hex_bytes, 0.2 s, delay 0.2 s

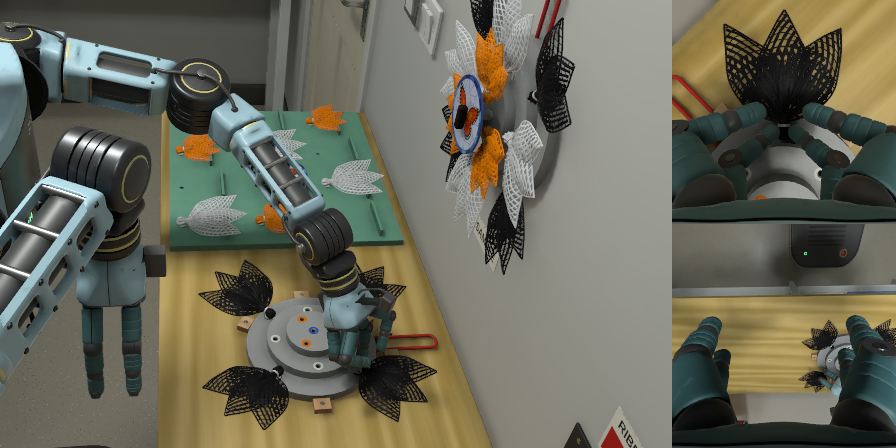R -167 625 560, 0 100 0, -16 0 99, 112, tips 19 -66 131, 19 66 131, -19 66 131, -19 -66 131. L 149 888 781, 40 87 -29, -58 0 -81, 28, tips 19 22 109, 19 -22 109, -19 -11 130, -19 12 130. Base. Camera 926, 7 62 78, 99 -11 0

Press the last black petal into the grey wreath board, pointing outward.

8008008008008008000008008008008008008008008008008008008007D87FC839800800800C12800800800800800800800800800800800800800800800
